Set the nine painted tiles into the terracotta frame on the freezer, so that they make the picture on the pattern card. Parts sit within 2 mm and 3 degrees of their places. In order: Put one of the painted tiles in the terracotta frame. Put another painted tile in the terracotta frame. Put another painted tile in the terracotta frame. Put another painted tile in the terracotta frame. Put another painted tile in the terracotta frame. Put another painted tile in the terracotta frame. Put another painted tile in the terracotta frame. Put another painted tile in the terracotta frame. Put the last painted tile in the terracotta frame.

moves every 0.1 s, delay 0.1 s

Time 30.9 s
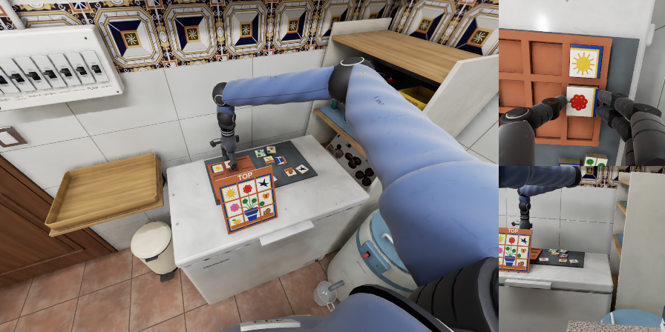C546 R476678428500600500466500594051t500463676i515536678m485536677e570558386

R499502500500501499500e491494502
R500501499t500506499i500496500m500496500e494495501
R500499499t500502500i500499500m500499500e496496501
Rt500499500i500501500m500501500e498501500
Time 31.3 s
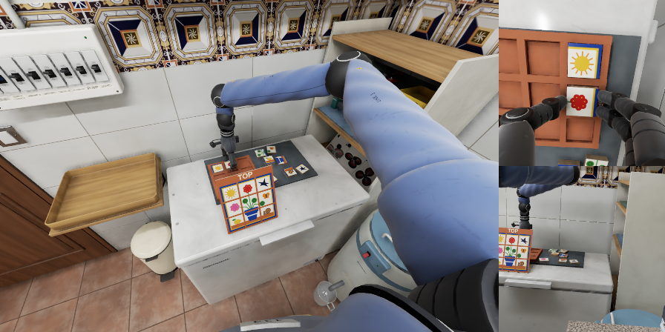C546 R476679429501600500467500594051t500463677i515537678m485537678e568555387

Rt500498500i500502500m500502500
Rt500497500i500503500m500503500
Rt500496500i500503500
hold
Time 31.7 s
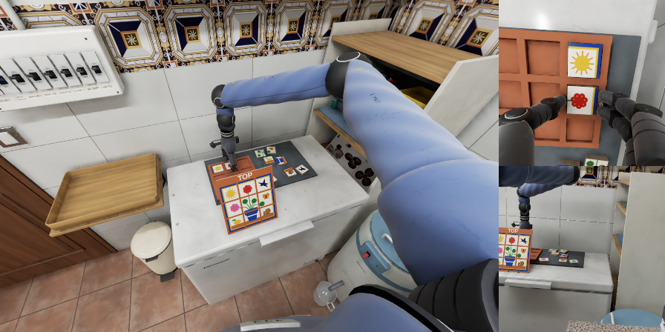C546 R476680429500600500467500594057t500460677i515539678m485539678e568555387

Ri500502500
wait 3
Rm500501500
R499499499
R498499499
hold
hold
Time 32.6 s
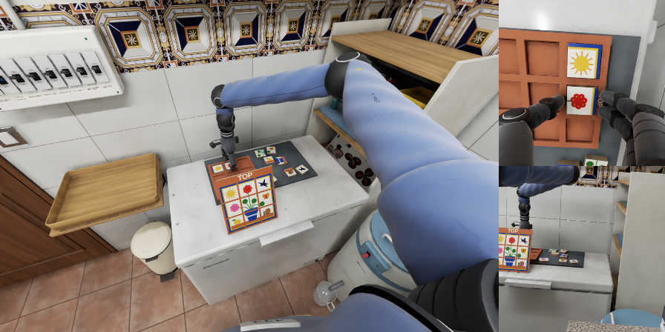C546 R476680429501600500467500594060t500458677i515540678m485540678e567555387

hold
R500496499
R500493499
R499488499
R501485499
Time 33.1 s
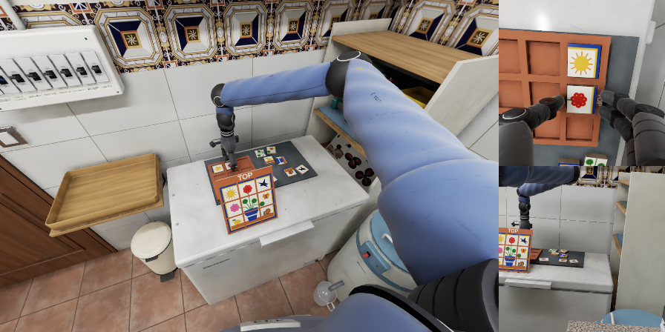C546 R476677429501600500467500594060t500458677i515541678m485540678e568554387

R509486500
R520490501500501500500
R534494504e525496497
R544497507500502500500e533496494
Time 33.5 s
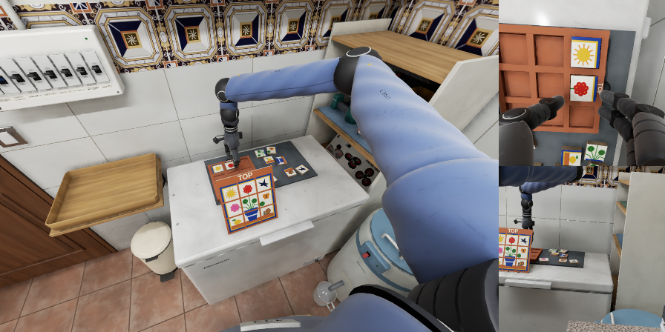C546 R487675431501600501468500595060t500458677i515541678m485540678e576553385

R551499509500503500500e539497493
R556501508
R558496510500502500500
R559500508499503500500e541501487
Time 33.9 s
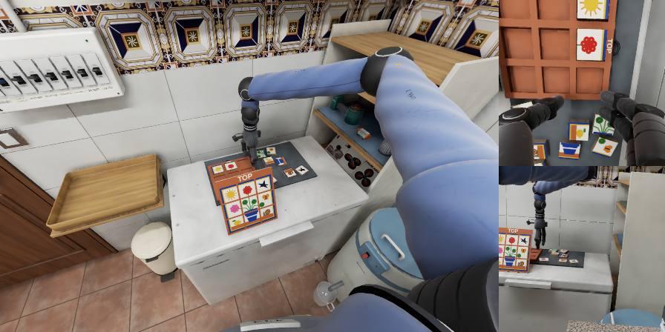C546 R508675434500600500471500596060t500458677i515541678m485540678e594551381

R559499510500503500500e540499486
R557500509500503500500e537502486
R552502509e530502488
R545508507500502499500
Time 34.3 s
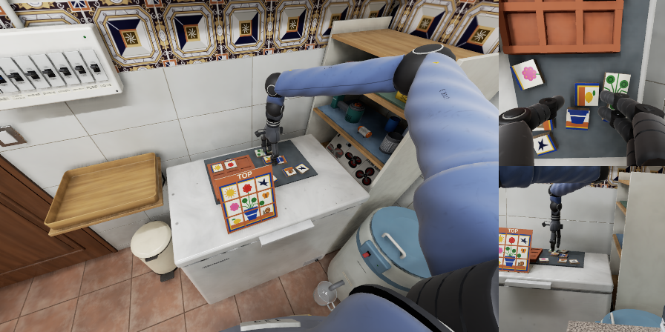C546 R532674439499600500475500597060t500458677i515541678m485540678e611550375

R532508504
R520505502500501500500
R510501501
hold
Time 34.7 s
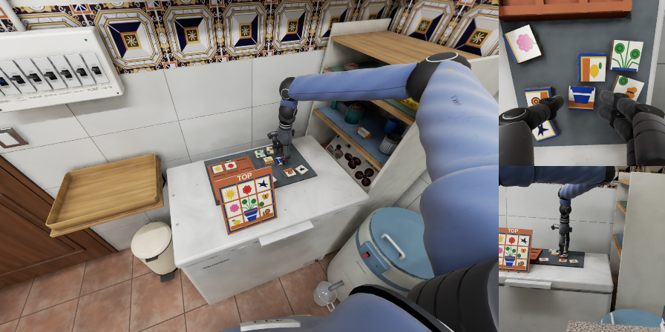C546 R542678440499600500476500597060t500458677i515541678m485540678e617552372

R500498499
hold
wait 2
R500505499
R501512499
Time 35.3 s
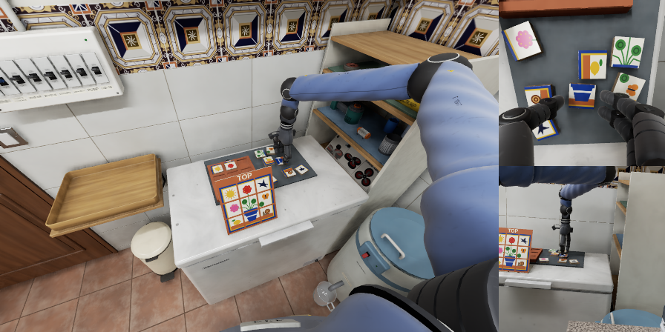C546 R543678441500600500476500597060t500458677i515541678m485540678e617552372

R500515499
R500512499t500504500i500496500m500496500
R499508498t500505500m500495500
R499504498t500505500i500496500
